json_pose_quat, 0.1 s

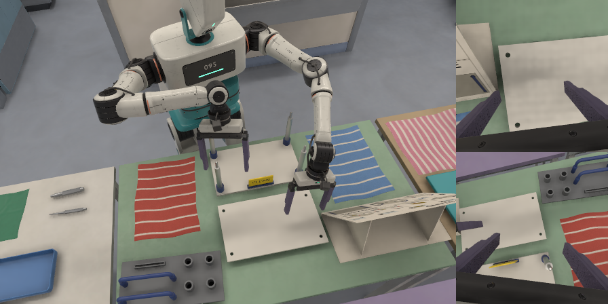R 485 -97 268, 38 -12 -92, -54 -83 -12, 128. L 665 125 86, 21 -22 -95, -24 -96 17, 128. Base. Camera 1022 -284 1142, -55 20 -81, 41 91 -5
{"right": {"position": [0.485, -0.097, 0.268], "rotation": [0.001, -0.935, 0.292, -0.202], "gripper": 0.128}, "left": {"position": [0.665, 0.125, 0.086], "rotation": [0.099, 0.982, -0.112, 0.116], "gripper": 0.128}, "base": [0.000, 0.000, 0.000]}

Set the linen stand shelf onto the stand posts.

{"right": {"position": [0.527, -0.105, 0.260], "rotation": [0.026, -0.953, 0.219, -0.210]}, "left": {"position": [0.667, 0.125, 0.086], "rotation": [0.098, 0.982, -0.111, 0.119]}}
